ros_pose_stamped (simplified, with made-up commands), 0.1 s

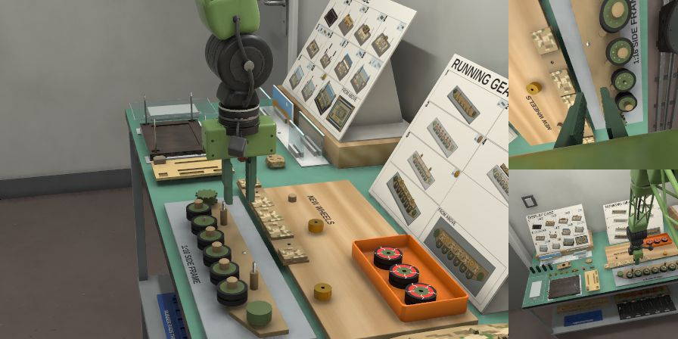R 825 22 70, 0 0 -100, -100 2 0, 25. Base. Camera 559 -1020 580, 25 89 -39, 96 -27 0
pose: {position: {x: 0.8247, y: 0.0225, z: 0.0705}, orientation: {x: 0.699, y: -0.715, z: 0.001, w: 0.000}}
gripper: {position: 0.0251}
base: {forward: 0.0000, left: 0.0000, turn_left: 0.000}

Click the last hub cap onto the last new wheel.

pose: {position: {x: 0.8633, y: 0.0534, z: 0.0704}, orientation: {x: 0.699, y: -0.715, z: 0.000, w: 0.000}}
base: {forward: 0.0000, left: -0.0001, turn_left: 0.000}
